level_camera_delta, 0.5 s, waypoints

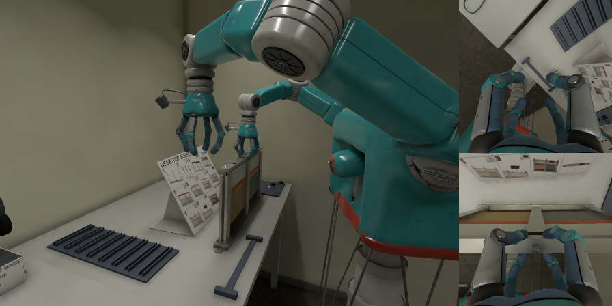R 75 204 987, -2 100 0, 91 2 41, 35, tips 0 -24 122, 25 0 122, 0 24 122, -25 0 122. L -66 104 576, 0 100 0, -96 0 28, 50, tips 0 32 123, 32 0 123, 0 -32 123, -32 0 123. Base. Camera 477, 1 19 98, 100 -3 0

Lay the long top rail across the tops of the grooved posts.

R500512500500500500485t500522489i468498481m499469482r532498480 L500500500500500500499t500500500i500500500m500500500r500500500 B500500500
